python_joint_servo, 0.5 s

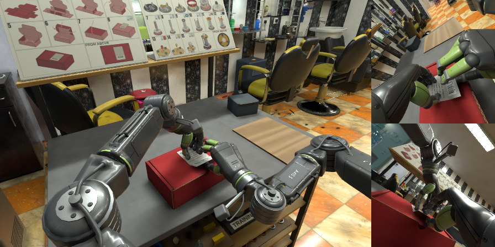R joints 78 26 -92 127 -20 -101 87, 510 -35 965, 86 -1 -51, 51 1 86, 23, tips 14 24 125, 24 63 127, 6 61 125, -10 41 62, -21 39 57. L joints 100 16 -88 66 111 -63 -23, 568 -24 948, 0 -1 -100, -34 94 -2, 30, tips 16 -25 124, 21 -68 125, 4 -71 125, -13 -73 122, -27 -75 109. Torso joints 281. Base. Camera 89 255 1366, 77 -41 -49, -49 -87 -3
right.servo_j([1.357, 0.454, -1.609, 2.218, -0.350, -1.764, 1.527])
right.gripper.move(0.023)
right.move_thumb(0.014, 0.024, 0.125)
right.move_index(0.024, 0.063, 0.127)
right.move_middle(0.006, 0.061, 0.125)
right.move_ring(-0.010, 0.041, 0.062)
right.move_little(-0.021, 0.039, 0.057)
left.servo_j([1.749, 0.287, -1.532, 1.144, 1.934, -1.105, -0.396])
left.gripper.move(0.030)
left.move_thumb(0.016, -0.025, 0.124)
left.move_index(0.021, -0.068, 0.125)
left.move_middle(0.004, -0.071, 0.125)
left.move_ring(-0.013, -0.073, 0.122)
left.move_little(-0.027, -0.075, 0.109)
torso.move(0.281)
base.move(0.000, 0.000, 0.000)

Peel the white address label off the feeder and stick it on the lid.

right.servo_j([1.352, 0.427, -1.610, 2.319, -0.346, -1.882, 1.489])
right.gripper.move(0.018)
right.move_thumb(0.016, 0.029, 0.124)
right.move_index(0.023, 0.063, 0.126)
right.move_middle(0.006, 0.062, 0.126)
right.move_ring(-0.010, 0.041, 0.065)
right.move_little(-0.021, 0.040, 0.058)
left.servo_j([1.719, 0.293, -1.543, 1.156, 1.922, -1.079, -0.405])
left.move_thumb(0.016, -0.027, 0.124)
left.move_index(0.021, -0.070, 0.125)
left.move_little(-0.027, -0.076, 0.109)
